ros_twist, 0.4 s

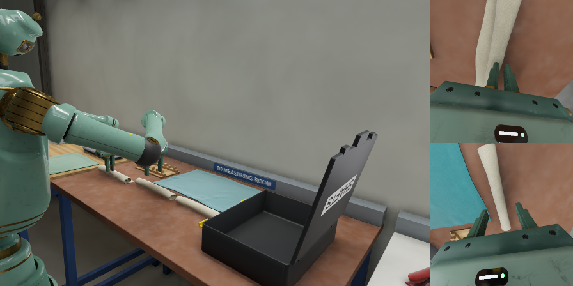R 524 -137 93, -1 0 -100, -100 0 1, 59. L 486 138 41, 0 1 -100, -100 0 0, 12. Base. Camera -206 -1066 509, 75 62 -24, 65 -76 4

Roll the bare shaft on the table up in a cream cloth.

right_twist: {linear: {x: 0.000, y: 0.000, z: 0.000}, angular: {x: 0.00, y: 0.00, z: 0.00}}
right_gripper: {position: 0.059}
left_twist: {linear: {x: 0.033, y: 0.000, z: 0.000}, angular: {x: 0.00, y: 0.00, z: 0.00}}
left_gripper: {position: 0.012}
cmd_vel: {linear: {x: 0.000, y: 0.000}, angular: {z: 0.000}}
